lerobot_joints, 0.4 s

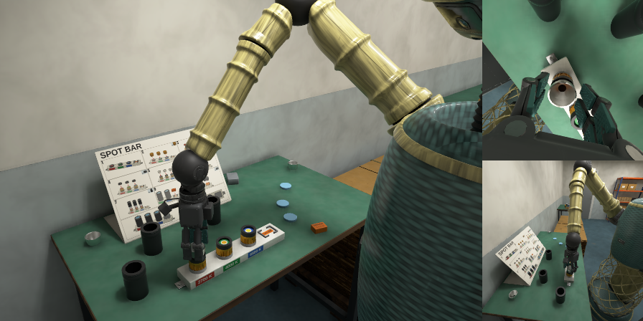R joints 133 5 37 116 -53 -38 45, 608 34 903, 0 -1 -100, 42 -91 1, 58. Torso joints 618. Base. Camera 111 634 1496, 47 -78 -41, -86 -51 0
{"j1.pos": 132.9, "j2.pos": 5.4, "j3.pos": 36.9, "j4.pos": 115.5, "j5.pos": -53.0, "j6.pos": -38.4, "j7.pos": 45.1, "grip.pos": 52, "t1.pos": 617.9, "forward.pos": 0.0, "left.pos": 0.0, "turn_left.pos": 0.0}

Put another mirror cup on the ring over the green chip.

{"j1.pos": 134.2, "j2.pos": 6.3, "j3.pos": 37.8, "j4.pos": 115.4, "j5.pos": -51.7, "j6.pos": -40.1, "j7.pos": 44.0, "grip.pos": 59, "t1.pos": 618.0, "forward.pos": 0.0, "left.pos": 0.0, "turn_left.pos": 0.0}
